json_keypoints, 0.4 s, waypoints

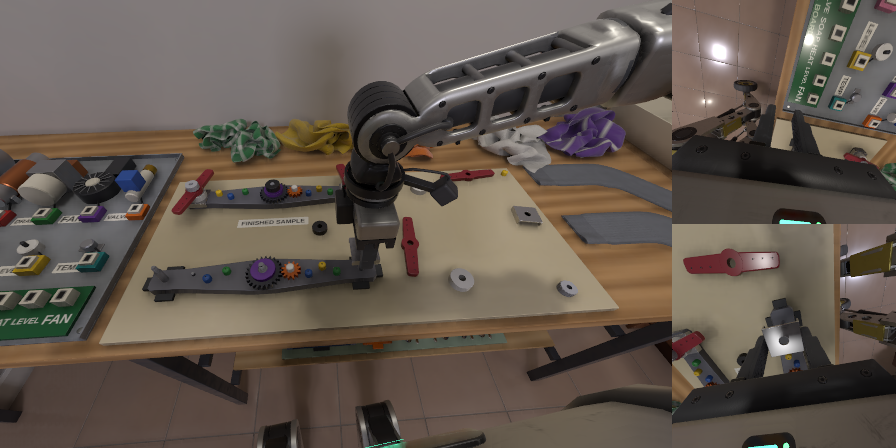R 344 -98 933, 0 0 -100, -100 10 0, 46. L 301 429 1014, 0 0 -100, 100 -10 0, 24. Base. Head -10 49. Camera 116 -13 1269, 64 -11 -76, -17 -99 0
{"right": {"points": [343.8, -97.2, 1053.1, 376.6, -100.7, 933.2, 311.3, -94.4, 933.1]}, "left": {"points": [300.8, 429.5, 1134.0, 322.6, 427.3, 1014.0, 278.7, 431.7, 1014.0]}, "base": [0.0, 0.0, 0.000], "head": [-0.170, 0.862]}

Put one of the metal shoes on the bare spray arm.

{"right": {"points": [344.6, -96.5, 1044.0, 372.5, -99.5, 924.1, 317.1, -94.1, 924.0]}, "head": [-0.168, 0.862]}
